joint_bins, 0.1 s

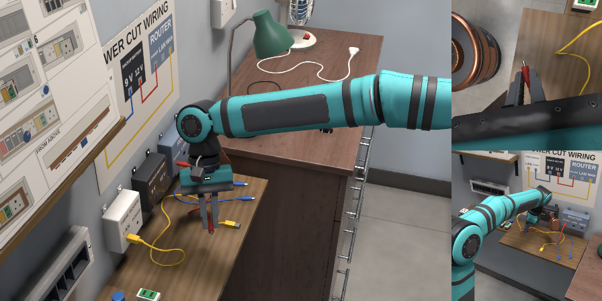R joints -2 8 101 19 84 60, 676 98 102, -21 31 -93, 88 47 -4, 11. Base. Camera 311 924 921, 30 -76 -57, -93 -37 0

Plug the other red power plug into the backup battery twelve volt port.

131 127 127 132 123 155 0 128 128 128
